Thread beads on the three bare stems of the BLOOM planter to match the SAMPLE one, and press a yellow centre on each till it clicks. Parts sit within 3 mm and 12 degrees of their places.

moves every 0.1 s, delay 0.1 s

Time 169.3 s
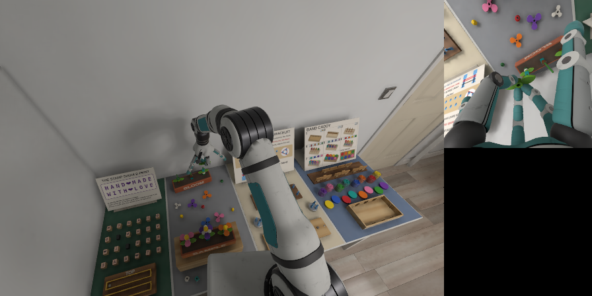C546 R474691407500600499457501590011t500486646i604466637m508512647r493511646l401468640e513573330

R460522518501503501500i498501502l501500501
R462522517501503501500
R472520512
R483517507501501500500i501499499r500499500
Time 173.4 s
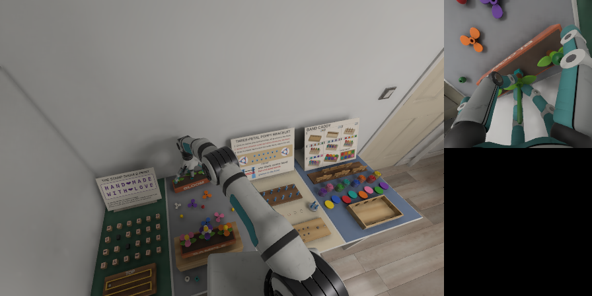C546 R455727413500600500461500592013t500484647i600468639m508513647r492511646l400467639e501612338

Rt500499500m501501500r499502500
Rt500497500m503503500r498503500
Rt500493500i504499497m505505500r496506500l496499497
Ri508497494r496505500l492497494
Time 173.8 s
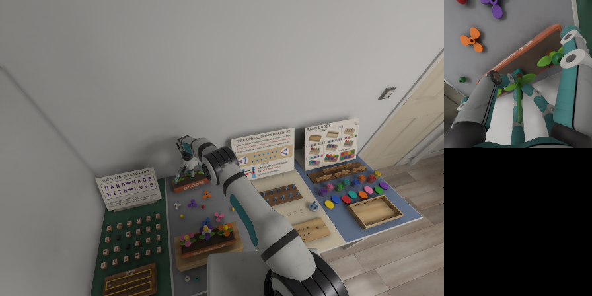C546 R455727413500600500461500592020t500481647i600468638m510516646r490514646l399467638e501612338

Ri510497493l491497493
R501496499i509497494l493498494
R501487499500501500500i505498496l495498496
R501476498i502499498r499501500l496499497
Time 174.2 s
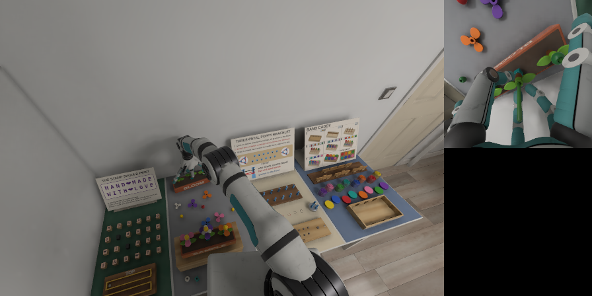C546 R455725413500600500462500592028t500477647i612464630m513518646r487518646l390464631e501610338

R501463499501503500500i501499498
R503454499500505500500i503499497
R509453499500506500500
R519462499500506500500i502499498
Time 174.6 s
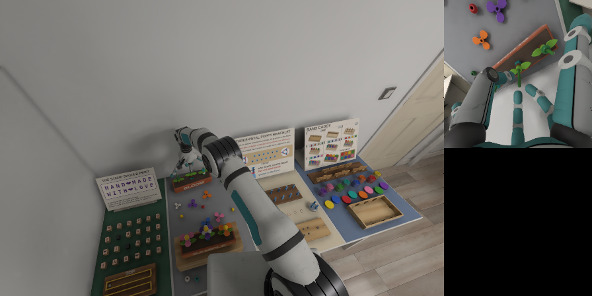C546 R456707413500600501468499595029t500477647i610464632m513519646r486519646l387463629e503596335

R532484500499506500500i503499497
R542508500499505500500i503499497
R544522500500505499500
R542526500500506499500
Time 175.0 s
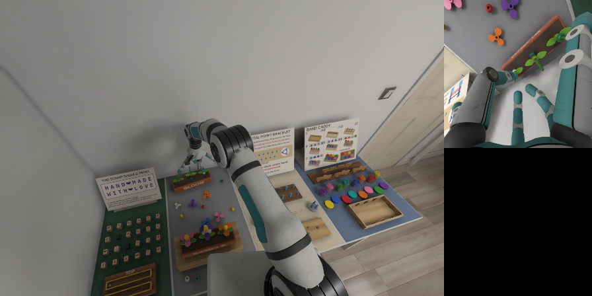C546 R472707414500600500476500597029t500477647i611464631m513519646r486519646l387463629e510589337

R540530500500506500500
R539532500500506500500
R537534499500506500500
R535535499500506500500
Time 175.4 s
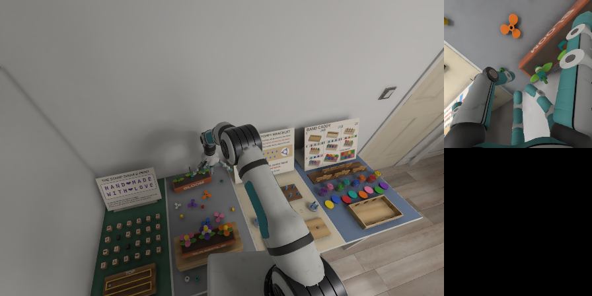C546 R489722414500600500485500599029t500477647i611464631m513519646r486519646l387463629e517593341

R532537500501505500500
R528538500501505500500
R519532499500505500500
R510524499
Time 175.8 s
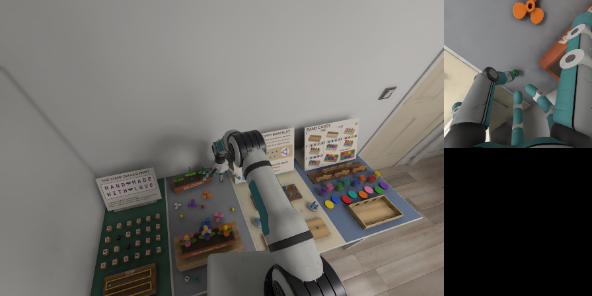C546 R500738414500600500493500600029t500477647i611464631m513519646r486519646l387463629e521603345

R503513499501501500500
R501503499
hold
R501498499500500500500
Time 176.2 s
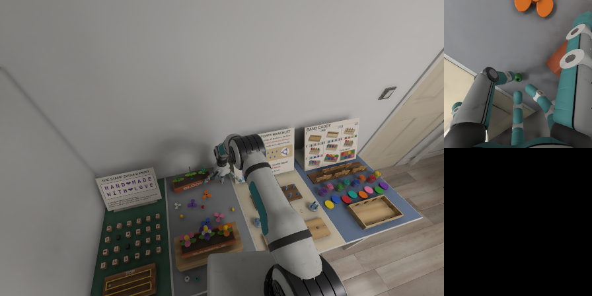C546 R501742414500600500494500600029t500477647i611464631m513519646r486519646l387463629e522606346

hold
hold
R501502500
R501505500
R502510500
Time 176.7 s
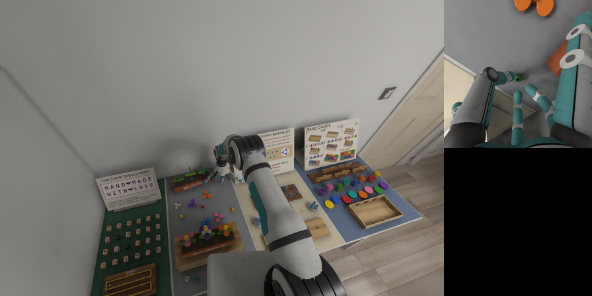C546 R501743415500600500494500600029t500477647i611464631m513519646r486519646l387463629e522607346

R501513499
R501511499
R501508499
hold
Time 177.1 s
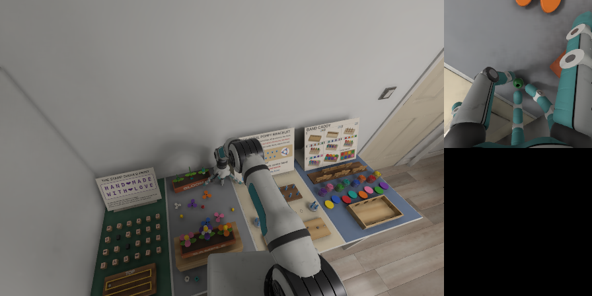C546 R501748415500600500494500600029t500477647i611464631m513519646r486519646l387463629e521612347

hold
hold
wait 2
Rt500504500i502500498m498497500r502498500
Rt500505500m498496500r504495500
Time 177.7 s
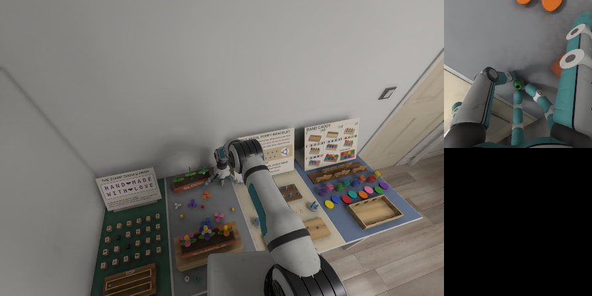C546 R501749415500600500494500600028t500478647i611464631m513518646r487518646l387463629e521612347

Rt500505500m498496500r505493500
Rt500505500i502499498m497496500r502496500
Rt500505500m497496500r503496500
Rm497496500
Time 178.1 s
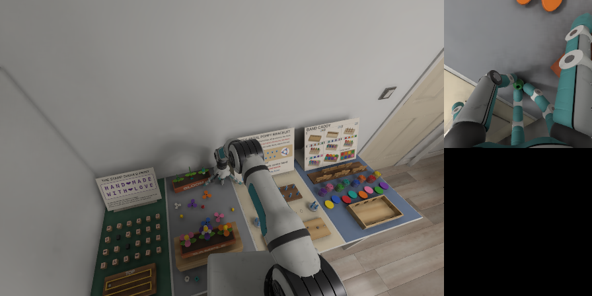C546 R501749415500600500494500600017t500484647i611464631m510514647r490513647l387463629e521612347

Rt500503498i501500499m498498498r502498499l501500501
Rt500504497i498501502m498497497r502497498l504501503
Ri496501503l506502505
Ri496501504l506502505
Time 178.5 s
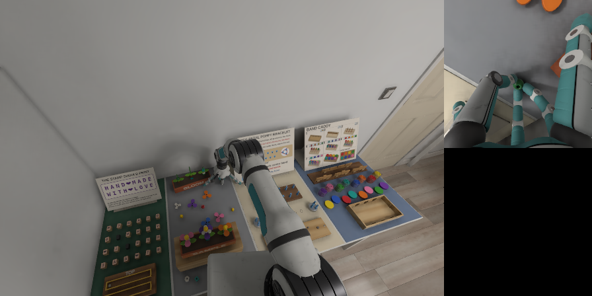C546 R501749415500600500494500600015t500484647i609465633m510514646r491512647l391465632e521612347

R500493499t500503499m499498499r501499499l506502505
R499481499500499500500t500503498i496501503l506502505
R492468499500498500500i497501502l504501503
R481460498500496500500
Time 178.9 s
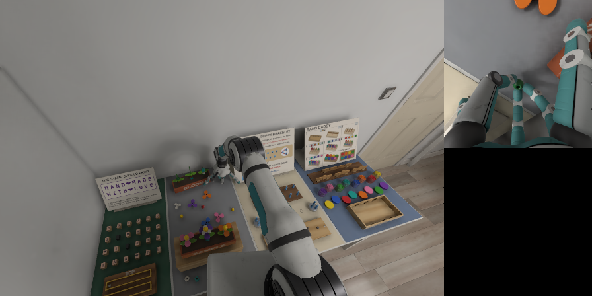C547 R500743414500600500493500600016t500484647i605466636m510514646r491513647l397466637e521609346

R472456498500494500500i498501501
R468457499500493500500
R466459499499493500500
R464460499499494500500i498500501m499497498r502498498l501501500
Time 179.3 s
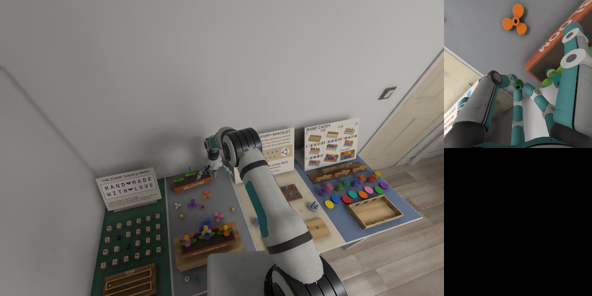C546 R485723414500600500483500598016t500485646i602467638m510514647r491513647l398467638e515595341

R462462498500494500500t500502499i499500501m499498499
R461463498500493500500
R460465498500493500500
R458468498500494501500
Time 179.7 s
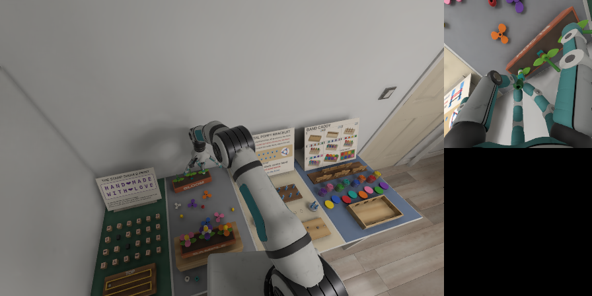C546 R468707414501600500473500596016t500484646i601467638m510514646r491512646l399468638e508590336

R463479498500495501500
R474496499500496500500
R485505499500497500500
hold
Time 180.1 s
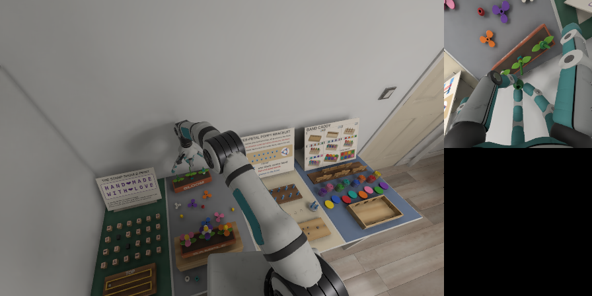C546 R455703414501600500467500594016t500484646i601467638m510514646r491512646l399468638e503595335

hold
hold
hold
hold
R499501497
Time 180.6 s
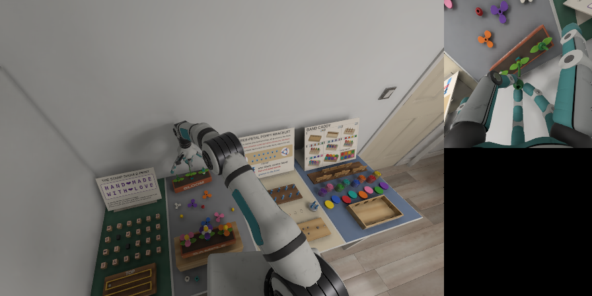C546 R455703414500600500467500594016t500484646i601467638m510514646r491512646l399468638e503595335

R498503496
R499505497
R501506498
R501508498m498497499r501499500l499499500
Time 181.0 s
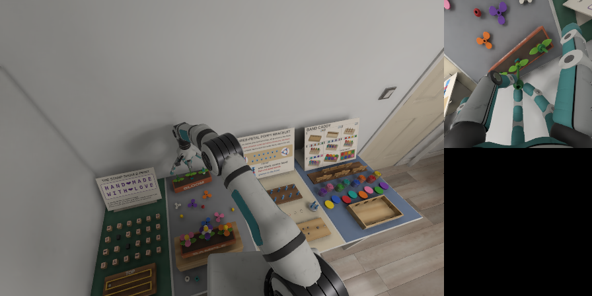C546 R454706413500600500467500594016t500484646i601467638m510514646r491512646l399468638e502596335

R501509499
R501510499
R502512499r501498499
R502519499
